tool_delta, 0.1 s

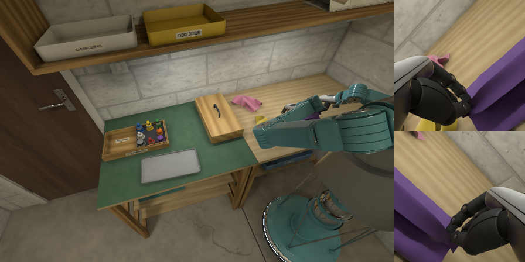R 672 737 776, 1 100 0, -27 0 96, 0, tips 14 46 122, 25 52 124, 3 54 124. L 474 737 719, 0 100 0, 27 0 -96, 0, tips 15 -43 123, 22 -54 125, 3 -51 123. Base. Camera 1609, -4 75 66, 100 6 0

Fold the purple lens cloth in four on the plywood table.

R500513506500500500500t505525487i495484492m501491496 L501489507500500500500t504472485i497520490m501507496 B500500500
